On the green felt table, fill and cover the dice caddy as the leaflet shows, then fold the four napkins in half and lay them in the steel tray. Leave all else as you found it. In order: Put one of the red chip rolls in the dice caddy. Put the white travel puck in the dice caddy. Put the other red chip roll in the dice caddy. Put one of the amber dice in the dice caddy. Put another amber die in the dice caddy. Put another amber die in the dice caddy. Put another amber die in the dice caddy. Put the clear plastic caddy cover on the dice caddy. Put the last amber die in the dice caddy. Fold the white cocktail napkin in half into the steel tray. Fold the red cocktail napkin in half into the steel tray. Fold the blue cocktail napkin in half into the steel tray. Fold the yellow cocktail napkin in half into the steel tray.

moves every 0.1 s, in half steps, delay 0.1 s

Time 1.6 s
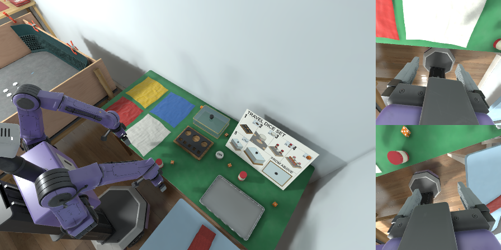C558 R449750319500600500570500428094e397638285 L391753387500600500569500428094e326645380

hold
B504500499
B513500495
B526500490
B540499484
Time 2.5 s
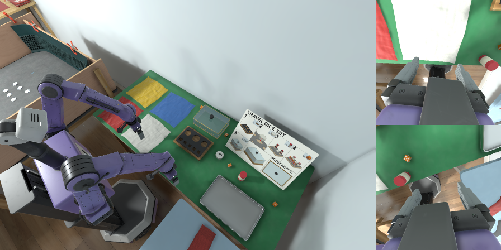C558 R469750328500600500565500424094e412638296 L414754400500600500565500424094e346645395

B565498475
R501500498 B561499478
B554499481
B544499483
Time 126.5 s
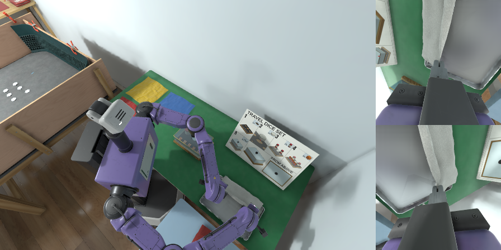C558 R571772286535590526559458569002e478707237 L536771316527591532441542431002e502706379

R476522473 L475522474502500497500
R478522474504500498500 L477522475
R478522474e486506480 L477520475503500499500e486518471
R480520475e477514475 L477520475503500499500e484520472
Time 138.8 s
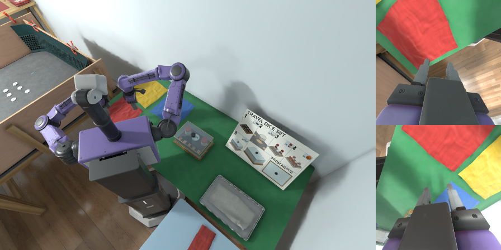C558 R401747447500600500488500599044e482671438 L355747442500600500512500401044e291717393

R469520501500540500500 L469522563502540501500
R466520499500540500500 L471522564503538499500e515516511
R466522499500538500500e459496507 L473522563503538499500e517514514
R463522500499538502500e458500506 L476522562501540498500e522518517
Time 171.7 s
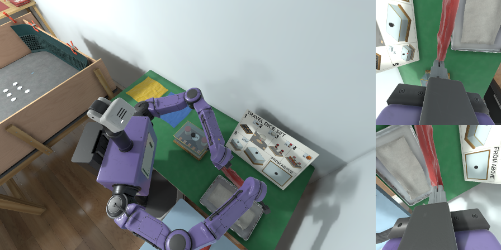C558 R570742304522596518575471560002e487694249 L541742340522596518426529440002e501690409

R564530497508480491500 L538530478507480492500
R560530500507482492500 L535530479507482492500
R549532498505486491500 L530532480504484493500
R536534497503490495500 L522536482503488495500
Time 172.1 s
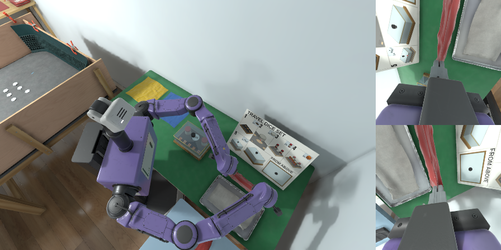C558 R581748304523594525565466568002e491700257 L548748336523594525435534432002e501692399

R520536493502494497500 L510538487e502522471
R503538490501496498500e501526498 L498538487e503522483
R493536484 L490536485e502522488
R484534479 L483534481e502520485
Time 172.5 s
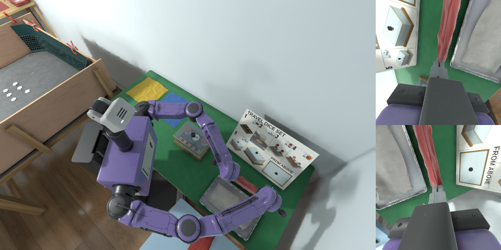C558 R586754303523593528561463571002e493705261 L550754333524593528439537429002e502696393

R478530474498500499500 L477530475
R474528469 L473528471
R473526466 L472526468499500502500
R473524466499500502500 L470526467
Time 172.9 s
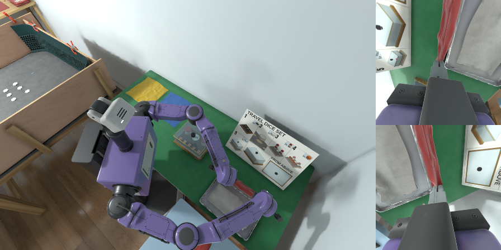C558 R582760299524593528560463571002e491707254 L547760329524593528439537429002e502699391

R471524465 L469524469
R470524467 L469524469499500502500
R470524467497502501500 L469524469
R471524465 L470526467e493518475
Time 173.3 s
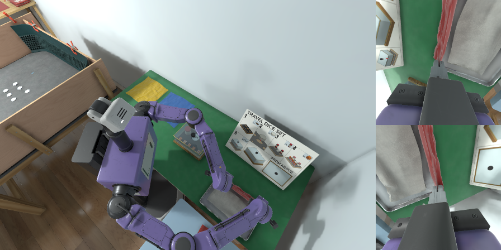C558 R577765293523593528560464571002e487709247 L542765323524593527439536429002e501700386

R473524466 L470526467499500502500
R472524468499500502500 L471526470
R474524469 L473524471
R474522469e477510471 L472524472499500502500
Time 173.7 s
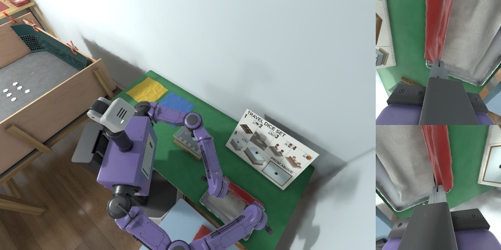C558 R572769287523594527561465571002e483710240 L537769317523594527439535429002e499703381

R476522470497500501500e476516473 L473522471
R476520470e478510474 L475522472
R476520473e477510475 L475522474
R476520473e479506476 L477520475
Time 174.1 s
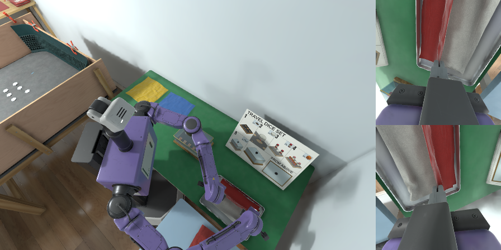C558 R568774282522594526561466572002e479712235 L533773312522594526439534428002e498705377

R478518474 L477518475
R478518474 L477518475499500502500
R480516475 L478516478e491514483
R481514477 L480516479e490518485
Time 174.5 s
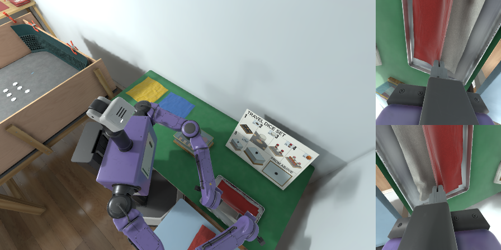C558 R564777277522594526561466572002e475713231 L529777307522594526439534428002e496707372

R482514478 L480514479e489516482
R483510481 L481512480500500500500e489508480
R487510483 L484510484
R489506487 L488510489
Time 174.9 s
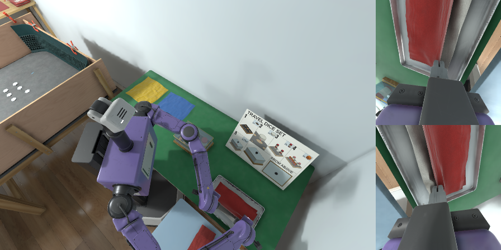C558 R561780274522594526561466572002e472714228 L525780304522594526439534428002e494710369

R493504492 L491508492
hold
hold
hold
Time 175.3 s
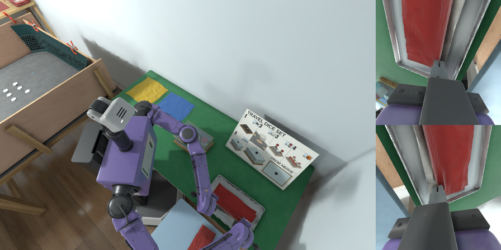C558 R559781272522594526561466572002e470714227 L524781302522594526439533428002e493711367

R500498500499502502516 L499498502500500500516
R500496500 L499496502
R500494500
R499494502 L502494501
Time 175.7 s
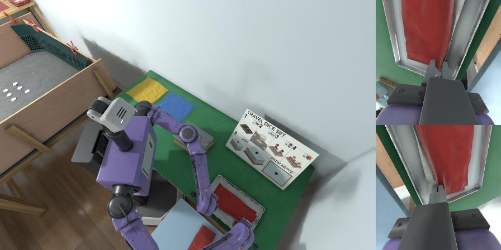C558 R559781272521594525562467572002e471714227 L523781302522594525439533428018e493710367

R500494500 L500494500
R498492499 L500492500
R498490499 L498490499
R497488498 L498488499
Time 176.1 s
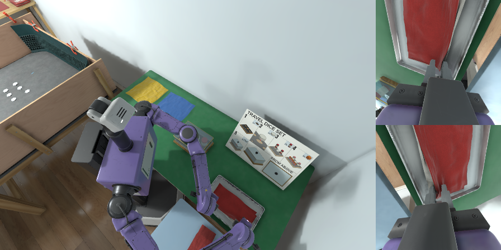C558 R559780271521594525562467572018e470713227 L524780302522594526439533428018e493710367

R497486498497500501500 L496484495499500502500
R496480495496500502500 L494480494
R496474495 L495476493496500502500
R494470494496500502503 L494470494495500504503
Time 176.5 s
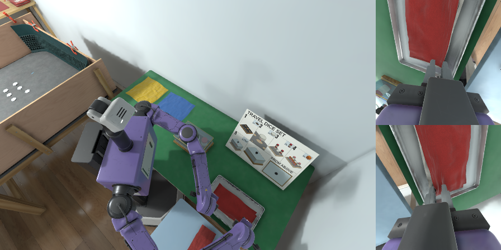C558 R558777271521595524562468572018e470712227 L523777301521594525439533428018e493708367

R494464494495500504500 L494462494494500506500e505484512
R494454494492500507506 L496454495493500505504e507482511
R496442495491500508500 L496444495492500507500e507476516
R497434498490500510503 L497438498491500508504e509474521
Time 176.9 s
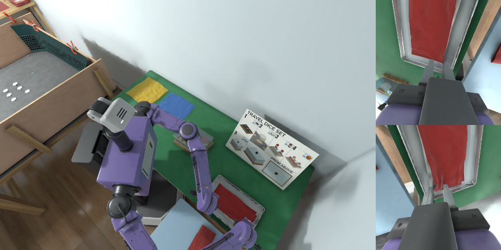C558 R557770269518596520563473573025e470709226 L522770300518596521438528427025e494705369

R493434501490502510500 L494434503490502510500
R487438506490504510503 L493438512490506510500
R477448517491512508500 L489448531491512508500
R464460530491518508500 L485460551491518508504e530482577
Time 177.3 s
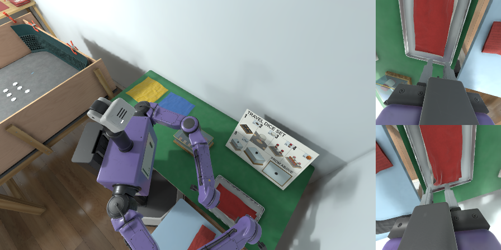C558 R556758270512598514565481573031e472704228 L521758301513598514435519427029e496700373

R452472544493524508500 L480472571493524508500e531490598
R444478553494528506504 L479478585496528507500e527496605
R440482558496532507500 L478482591496532507500e521498604
R437482558496532507500 L478484591496532507504e514502605
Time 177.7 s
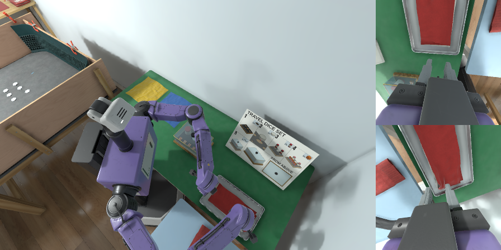C558 R547753278510599508577487563035e471698228 L518753313511599508424514437033e501697389

R437482558496532507500 L479484589498532508500e507506605
R436482560497532505504 L479486589498532508500e501510599
R435482562497532505500 L480484588498532508500e495508594
R434484564498532508500 L480484588499532506504e490510591
